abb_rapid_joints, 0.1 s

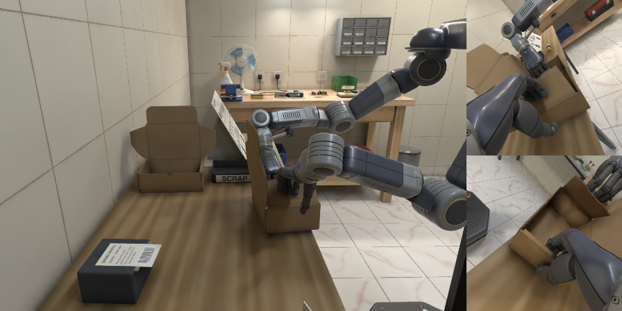R joints 15 58 -44 39 73 -90 -93, 567 -110 831, -1 0 -100, -24 97 0, 3, tips 15 38 123, 22 57 124, 5 55 125, -13 53 121, -27 56 109. L joints 10 39 -2 72 54 -102 -72, 534 117 912, 4 -24 -97, -16 96 -25, 56, tips 15 -10 125, 21 -80 125, 3 -82 125, -13 -84 122, -27 -83 111. Torso joints 587. Base. Camera 699 874 1289, 0 -95 -32, -100 1 -1
T_ROB_R: MoveAbsJ [14.8,57.7,-44.5,38.8,73.3,-89.8,-93.0], vmax, fine, tool0;
T_ROB_R: g_MoveTo 3.3;
T_ROB_R: Set_thumb [15.1,38.0,123.3];
T_ROB_R: Set_index [22.3,57.1,123.7];
T_ROB_R: Set_middle [4.9,55.4,124.9];
T_ROB_R: Set_ring [-12.6,53.5,120.8];
T_ROB_R: Set_little [-27.4,56.4,108.7];
T_ROB_L: MoveAbsJ [10.3,38.6,-2.3,72.3,54.3,-101.8,-72.5], vmax, fine, tool0;
T_ROB_L: g_MoveTo 55.9;
T_ROB_L: Set_thumb [15.1,-10.1,124.7];
T_ROB_L: Set_index [20.9,-79.9,125.1];
T_ROB_L: Set_middle [3.4,-82.3,125.2];
T_ROB_L: Set_ring [-12.8,-83.9,121.7];
T_ROB_L: Set_little [-26.6,-82.6,110.9];
Set_torso [587.3];
Set_base [0.0,0.0,0.0];

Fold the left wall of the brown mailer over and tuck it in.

T_ROB_R: MoveAbsJ [14.7,57.7,-44.5,39.0,73.3,-89.8,-92.9], vmax, fine, tool0;
T_ROB_R: g_MoveTo 0.0;
T_ROB_R: Set_thumb [13.5,70.7,105.9];
T_ROB_R: Set_index [20.2,40.3,115.8];
T_ROB_R: Set_middle [4.6,44.0,118.9];
T_ROB_R: Set_ring [-11.3,48.1,118.6];
T_ROB_R: Set_little [-27.4,56.8,108.7];
T_ROB_L: MoveAbsJ [7.9,39.3,-5.5,72.6,49.3,-100.2,-69.7], vmax, fine, tool0;
T_ROB_L: g_MoveTo 59.1;
T_ROB_L: Set_thumb [15.2,-9.9,124.7];
T_ROB_L: Set_index [21.0,-83.2,125.4];
T_ROB_L: Set_middle [4.4,-84.6,124.4];
T_ROB_L: Set_ring [-13.0,-84.1,121.7];
T_ROB_L: Set_little [-27.5,-86.1,109.4];
Set_base [0.1,0.0,0.0];
